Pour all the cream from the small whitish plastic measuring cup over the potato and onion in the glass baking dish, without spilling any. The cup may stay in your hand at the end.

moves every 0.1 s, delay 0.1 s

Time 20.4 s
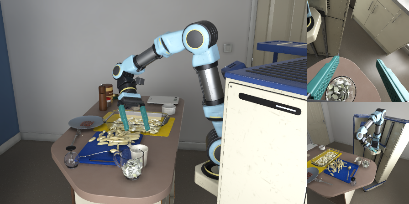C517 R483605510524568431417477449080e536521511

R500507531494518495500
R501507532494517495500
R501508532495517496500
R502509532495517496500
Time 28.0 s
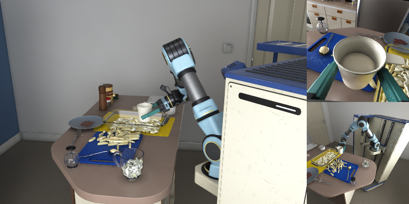C517 R481629614410542490489500599070e520541555

R504506559505515500500e495517519
R505505559508512499500e496517519
R505506559512509499500e497520521
R505506557514506498500e498522523
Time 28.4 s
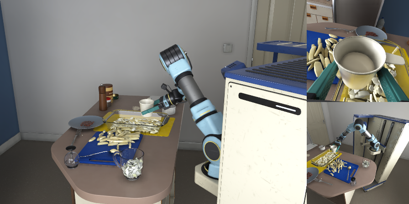C517 R483631636410543509507494600070e518549563

R504507554514503497500e499525524
R504507551513502497500e500526524
R503507543510501498500
R503505533506501499500
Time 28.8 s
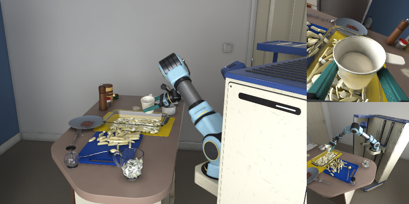C517 R485635662412542523512473596070e518559573

R502503522503500500500
R501501512502500500500
R501500505
R500499501
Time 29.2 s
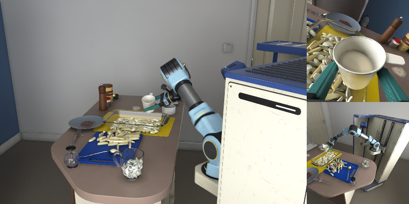C517 R485637671413542525512469594070e520566579

hold
hold
R500499499503499499500
R500498499506497498500
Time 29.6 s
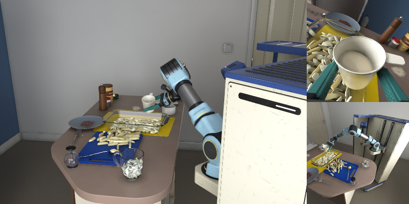C517 R485637671413542525512468594070e520566580

R500498499509495497500
R501499500512494497500
R500499499513494497500
R499499499513494496500
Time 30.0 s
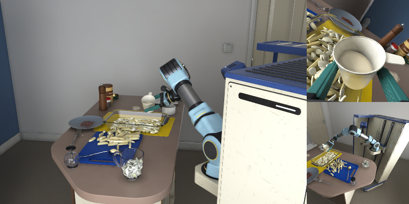C517 R485637671413542525503454589070e519566580

R497498499513494496500
R496499500513494496500e493503499
R495499500512494497500e493504499
R494499499512494497500
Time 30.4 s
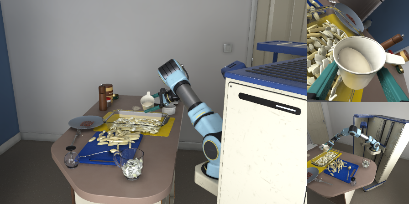C517 R484637671413542525493438578070e517567579

R495499499509496497500
R497499499506497498500
R498499499505498499500
R498499500505498499500
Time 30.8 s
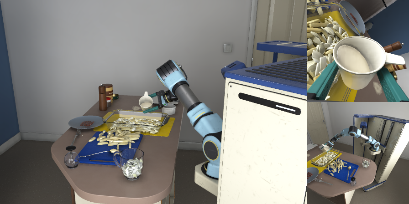C517 R482637671413542525486430570070e516568579

R496498499505498499500
R497498499505498498500
R496498499505497498500
R496499500505497499500
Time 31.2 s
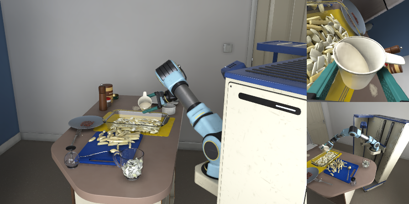C517 R480637670413542525483425564070e515568578

R496500500505498499500
R496499499505498499500
R496498499505497498500
R497498500506497498500
